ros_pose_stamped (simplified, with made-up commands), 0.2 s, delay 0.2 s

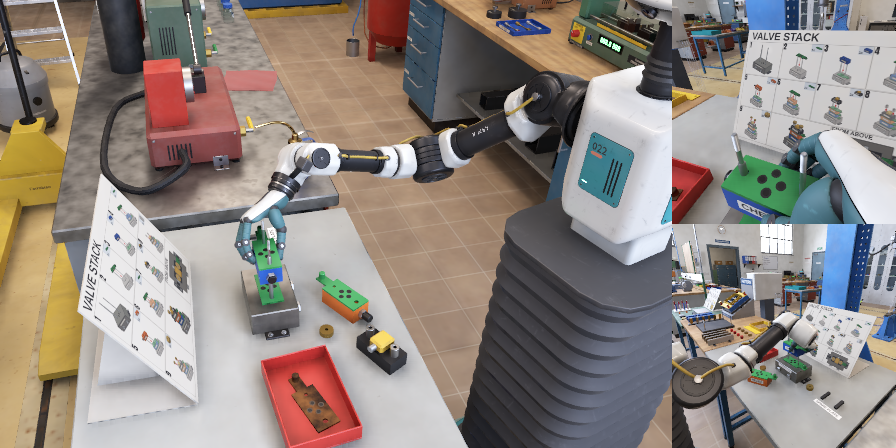R 549 -376 956, 15 61 -78, 99 -14 7, 39, tips 16 20 124, 22 75 125, 5 73 125, -12 72 121, -27 70 109. Base. Camera 906 539 1725, -41 -71 -58, -88 48 2
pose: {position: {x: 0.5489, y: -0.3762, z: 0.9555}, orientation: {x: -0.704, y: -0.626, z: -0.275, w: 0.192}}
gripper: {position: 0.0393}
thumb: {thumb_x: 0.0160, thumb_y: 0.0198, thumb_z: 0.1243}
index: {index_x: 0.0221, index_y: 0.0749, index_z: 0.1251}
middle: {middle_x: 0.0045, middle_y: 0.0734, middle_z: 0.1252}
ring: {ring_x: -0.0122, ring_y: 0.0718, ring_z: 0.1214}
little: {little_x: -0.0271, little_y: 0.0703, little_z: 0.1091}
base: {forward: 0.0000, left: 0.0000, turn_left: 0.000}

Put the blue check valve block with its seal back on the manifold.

pose: {position: {x: 0.5487, y: -0.3760, z: 0.9133}, orientation: {x: -0.704, y: -0.626, z: -0.275, w: 0.192}}
gripper: {position: 0.0245}
thumb: {thumb_x: 0.0213, thumb_y: 0.0715, thumb_z: 0.0988}
index: {index_x: 0.0206, index_y: 0.0450, index_z: 0.1150}
middle: {middle_x: 0.0048, middle_y: 0.0565, middle_z: 0.1192}
ring: {ring_x: -0.0120, ring_y: 0.0655, ring_z: 0.1199}
little: {little_x: -0.0266, little_y: 0.0688, little_z: 0.1090}
base: {forward: -0.0001, left: -0.0002, turn_left: 0.000}
